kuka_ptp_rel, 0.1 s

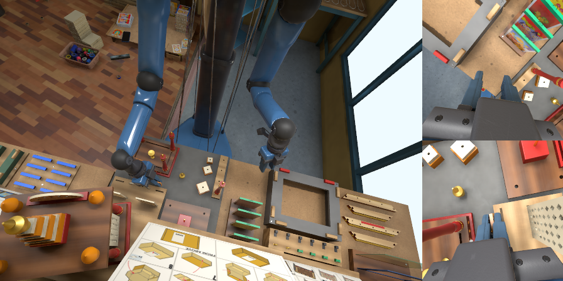R joints 0 18 64 30 -83 -94, 541 -106 885, 1 49 -87, 100 -1 0, 8. L joints 16 -8 127 -4 -105 13, 403 322 1034, 22 13 -97, 50 -86 0, 35. Torso joints 829. Base. Camera 764 65 1822, -47 1 -89, -22 97 13

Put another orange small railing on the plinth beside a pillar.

R: PTP_REL {A1 1.31, A2 -2.73, A3 3.49, A4 -0.09, A5 -1.32, A6 -0.74}
R: GRIP(0.0)
L: PTP_REL {A1 0.01, A2 0.03, A3 -0.05, A4 0.01, A5 0.01, A6 -0.01}
